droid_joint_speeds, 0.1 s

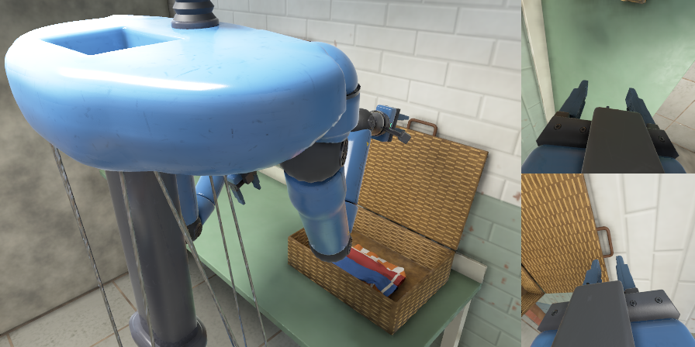R joints -22 24 113 -25 -67 -72, 687 -59 1329, 96 -3 -28, 28 -1 96, 30. L joints 24 -7 124 8 -99 -112, 424 338 1042, 34 0 -94, -94 0 -34, 71. Torso joints 839. Base. Camera -385 -594 1772, 60 65 -47, 72 -69 -3

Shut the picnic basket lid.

[0.12, -0.10, -0.51, -0.28, 1.14, 0.36, 0.71, 0.00, 0.00, 0.00, 0.00, 0.00, 0.00, 0.24, 0.000, 0.000, 0.000, 0.00]
